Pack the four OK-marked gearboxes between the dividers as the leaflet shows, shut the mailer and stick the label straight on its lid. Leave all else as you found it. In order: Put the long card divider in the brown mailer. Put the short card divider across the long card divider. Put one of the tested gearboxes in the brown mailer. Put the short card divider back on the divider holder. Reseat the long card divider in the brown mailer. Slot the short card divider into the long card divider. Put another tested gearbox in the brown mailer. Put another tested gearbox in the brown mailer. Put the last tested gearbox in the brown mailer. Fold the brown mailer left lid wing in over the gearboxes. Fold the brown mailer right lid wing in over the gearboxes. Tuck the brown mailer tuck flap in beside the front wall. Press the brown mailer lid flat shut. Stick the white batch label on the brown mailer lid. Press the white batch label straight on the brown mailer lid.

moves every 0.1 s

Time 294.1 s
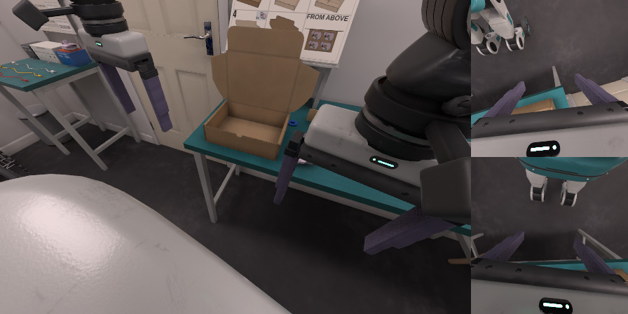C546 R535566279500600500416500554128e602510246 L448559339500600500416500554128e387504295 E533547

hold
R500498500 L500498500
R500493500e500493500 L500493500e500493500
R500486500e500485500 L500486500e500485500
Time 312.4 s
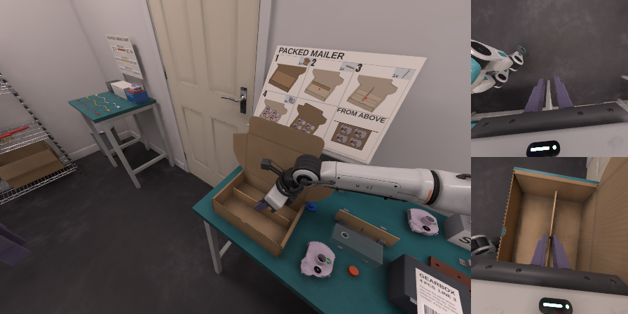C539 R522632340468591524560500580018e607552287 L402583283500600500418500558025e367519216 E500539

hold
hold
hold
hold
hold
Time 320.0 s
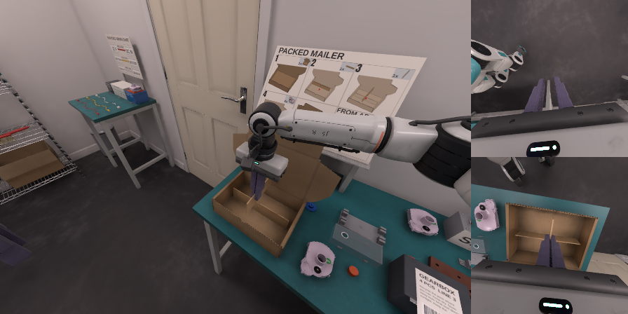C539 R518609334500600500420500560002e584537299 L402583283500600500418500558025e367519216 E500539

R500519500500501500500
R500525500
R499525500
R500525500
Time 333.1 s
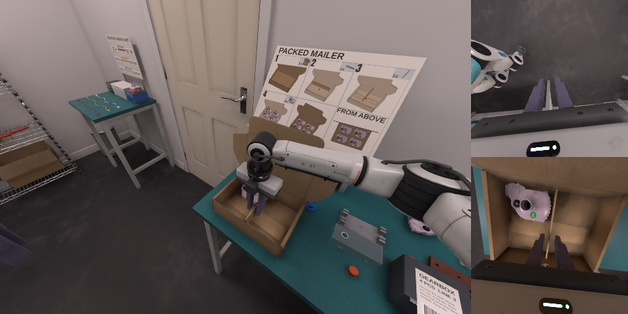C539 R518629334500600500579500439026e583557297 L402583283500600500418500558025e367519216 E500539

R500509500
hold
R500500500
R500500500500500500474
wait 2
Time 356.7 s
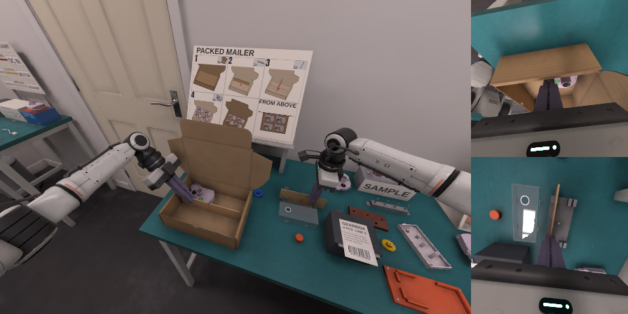C539 R573631347500600500530500595002e610557282 L462629345556581482531500595002e405572285 E500539

R500476500500500500500
R499461500
R498451499500501500500
R494451494500503500500
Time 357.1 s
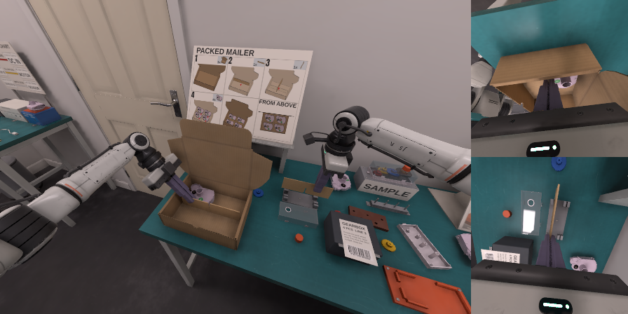C539 R573613347500600501531499595002e612551283 L462629345556581482531500595002e405572285 E500539

R488459486499505500500
R479472476499508500500
R471483468499510500500
R465493462499515500500
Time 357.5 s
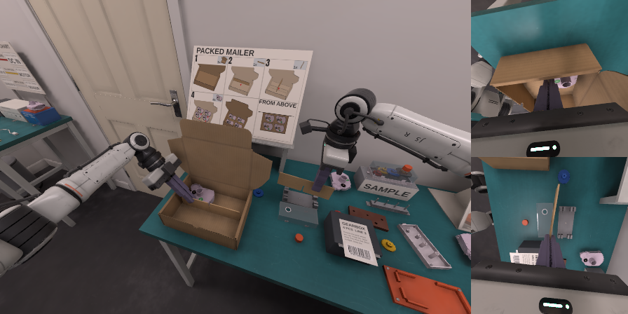C539 R563602335500600501544499590002e614547282 L462629345556581482531500595002e405572285 E500539

R461498459499520500500
R457501461499525500500
R453502466499529501500e484503513
R449502474499533501500e475503519
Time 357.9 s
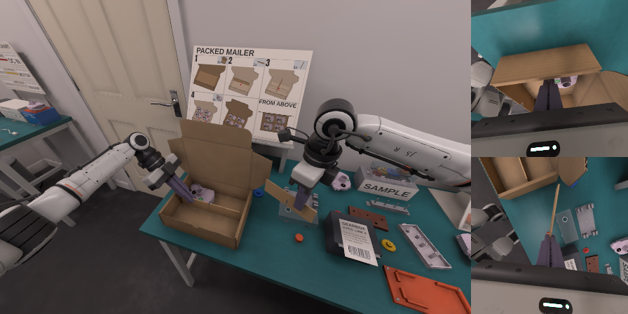C539 R543602319500600501575499566002e610549285 L462629345556581482531500595002e405572285 E500539

R445502483499536501500e465504524
R443504493499537501500e458499526
R442504501500537500500e455491525
R443503509501534500500
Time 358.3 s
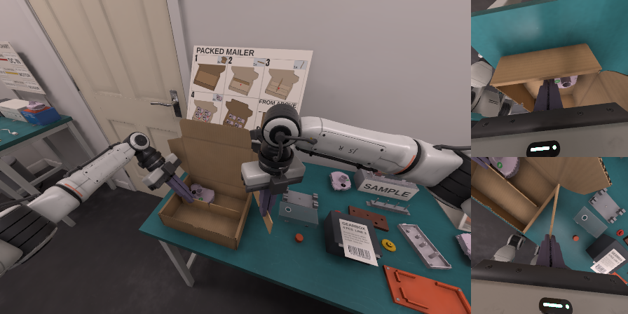C539 R519603317501600499599499517002e592547296 L462629345556581482531500595002e405572285 E500539

R444503514501531501500
R445504518501526501500
R445504520501521501500
R445505520501516501500
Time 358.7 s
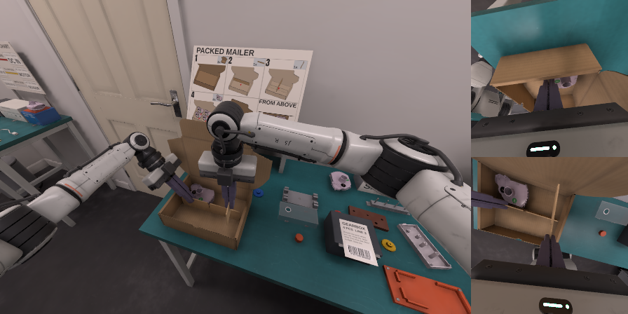C539 R494605324501600499598499480002e568547302 L462629345556581482531500595002e405572285 E500539

R447508520501512501500
R456514517501508501500
R467519514501505501500
R480521509
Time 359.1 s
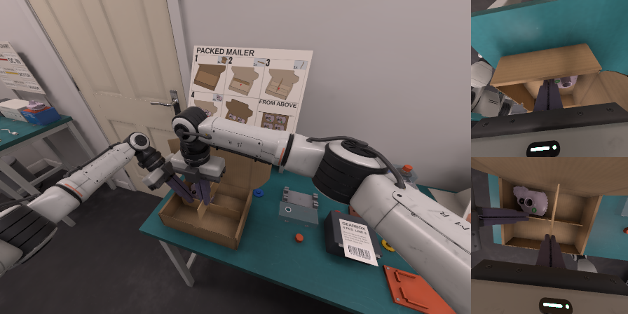C539 R477611330500600499595499469002e546547300 L462629345556581482531500595002e405572285 E500539

R490520505
R497512503501500500500
hold
hold
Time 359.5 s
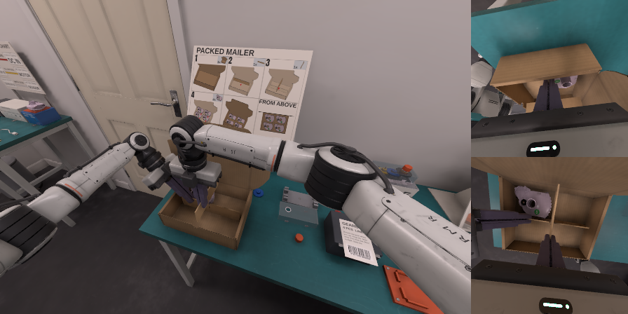C539 R475616331500600500595500469002e543549299 L462629345556581482531500595002e405572285 E500539

R501506501
R501511502
R500514501
R500515501
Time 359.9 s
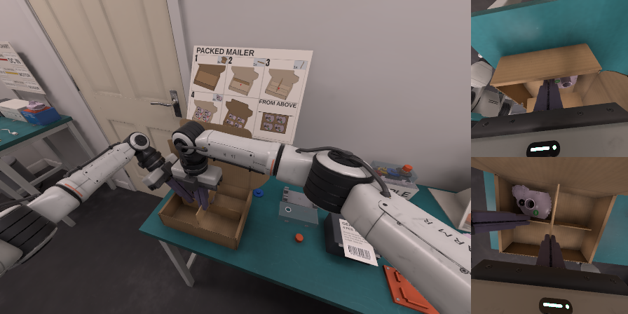C539 R475620332500600500595500469002e543551299 L462629345556581482531500595002e405572285 E500539

R500517500
R501517500
R500516500
R500516500
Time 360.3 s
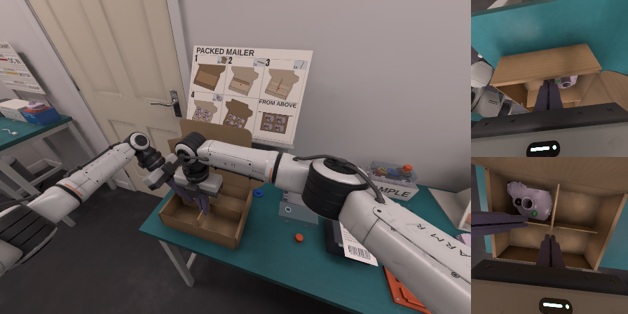C539 R475627332500600500595500469002e542555298 L462629345555581482531500595002e405572285 E500539

R500515500
R501511501
R501506501
hold
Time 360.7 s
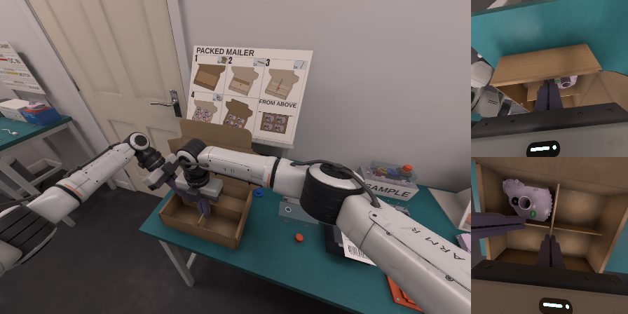C539 R475631332500600500595500469002e542557297 L462629345556581482531500595002e405572285 E500539

hold
hold
R500501500500500500516 L500501499500501499511
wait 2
R501500501
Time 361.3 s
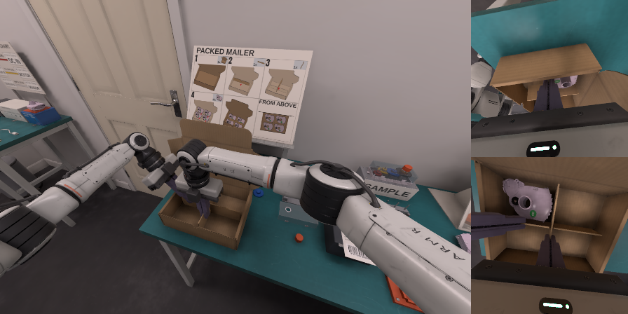C539 R475631332500600500595500470003e542557297 L462629345556581482531500595010e405572285 E500539

L500500500
hold
R499494500 L498494501500500500500
R499484500 L494486502
